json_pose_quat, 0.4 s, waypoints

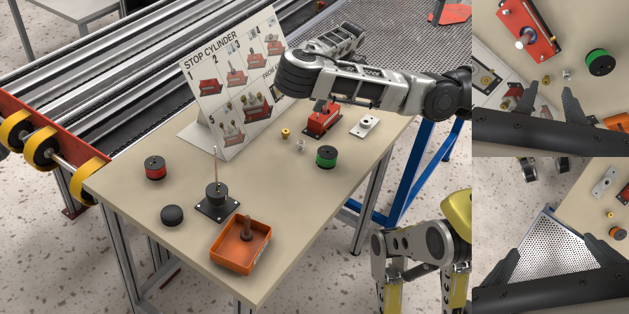R 402 -32 1092, 0 0 -100, 0 100 0, 110. L 308 378 931, 3 29 -96, -100 8 -1, 41. Base. Camera -681 773 1699, 72 -13 -68, -17 -99 0
{"right": {"position": [0.402, -0.032, 1.092], "rotation": [0.000, 0.000, -1.000, -0.001], "gripper": 0.110}, "left": {"position": [0.308, 0.378, 0.931], "rotation": [0.111, -0.669, 0.728, 0.099], "gripper": 0.041}, "base": [0.000, 0.000, 0.000]}

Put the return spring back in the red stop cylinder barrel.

{"left": {"position": [0.279, 0.407, 0.921], "rotation": [0.039, -0.675, 0.735, 0.039]}}
